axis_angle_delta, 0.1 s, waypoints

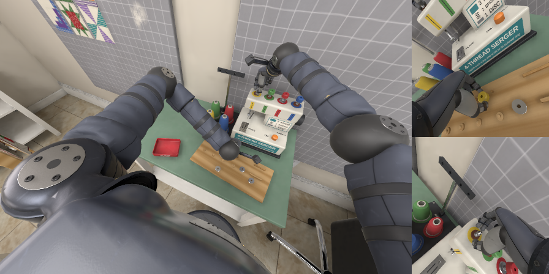R 714 120 231, -1 0 -100, 91 40 -1, 28, tips 15 25 124, 24 69 125, 6 68 125, -10 40 66, -22 39 60. L 467 95 13, 0 0 -100, -99 -14 0, 12, tips 15 -28 124, 15 -64 125, 6 -45 63, -10 -42 56, -22 -42 50. Base. Head 32 54. Camera 112 38 627, 50 30 -81, 52 -85 0

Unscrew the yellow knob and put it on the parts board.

right position: 0.1 0.1 0.1; gripper: 2.7; thumb: 0.0 0.1 0.0; index: 0.0 -0.1 0.0; middle: 0.0 -0.1 -0.1; ring: 0.0 0.0 0.0; little: 0.0 0.0 0.0
left position: 0.0 0.0 0.0; rotation: 0.17 -0.08 -0.98 0.1; gripper: 0.0; thumb: 0.1 -1.3 -0.4; index: 0.2 1.5 -0.5; middle: 0.0 0.0 0.0; ring: 0.0 0.0 0.0; little: 0.1 0.1 0.1
base: 0.0 0.0 0.0
head: -0.1 -0.1
